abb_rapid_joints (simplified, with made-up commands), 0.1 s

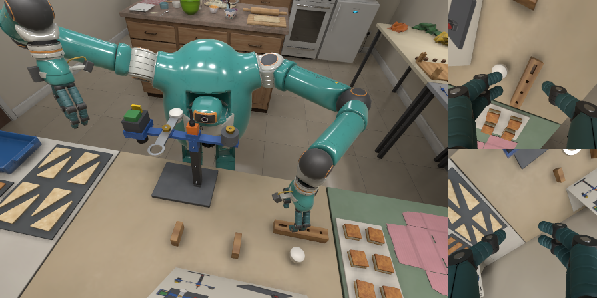R joints 134 103 -90 116 117 -101 -3, 337 -349 429, 21 0 -98, 69 71 15, 46, tips 0 -32 146, 12 31 146, -12 31 147. L joints 86 62 -71 91 92 -88 53, 511 240 182, 4 1 -100, -99 -10 -4, 56, tips 0 37 145, 12 -36 147, -12 -36 147. Torso joints 486. Base. Camera 812 -10 805, -68 8 -73, 7 100 4
T_ROB_R: MoveAbsJ [134.5,102.5,-90.1,115.7,116.7,-101.3,-2.7], v10, fine, tool0;
T_ROB_R: g_MoveTo 46.1;
T_ROB_R: Set_thumb [0.0,-32.5,145.9];
T_ROB_R: Set_index [11.5,30.6,146.5];
T_ROB_R: Set_middle [-11.5,30.9,146.6];
T_ROB_L: MoveAbsJ [86.0,61.9,-71.1,90.8,92.3,-87.6,52.8], v10, fine, tool0;
T_ROB_L: g_MoveTo 55.9;
T_ROB_L: Set_thumb [0.0,36.9,145.2];
T_ROB_L: Set_index [11.5,-36.2,146.7];
T_ROB_L: Set_middle [-11.5,-35.9,146.5];
Set_torso [486.3];
Set_base [0.0,0.0,0.0];

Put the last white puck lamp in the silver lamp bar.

T_ROB_R: MoveAbsJ [134.4,102.5,-90.1,115.7,116.7,-101.2,-2.9], v10, fine, tool0;
T_ROB_R: g_MoveTo 46.4;
T_ROB_R: Set_thumb [0.0,-32.6,145.9];
T_ROB_R: Set_index [11.5,30.0,146.5];
T_ROB_R: Set_middle [-11.5,31.1,146.5];
T_ROB_L: MoveAbsJ [83.3,55.5,-72.4,75.4,90.4,-85.3,43.5], v800, fine, tool0;
T_ROB_L: Set_thumb [0.0,37.0,145.2];
T_ROB_L: Set_index [11.5,-36.2,146.5];
T_ROB_L: Set_middle [-11.5,-35.9,146.0];
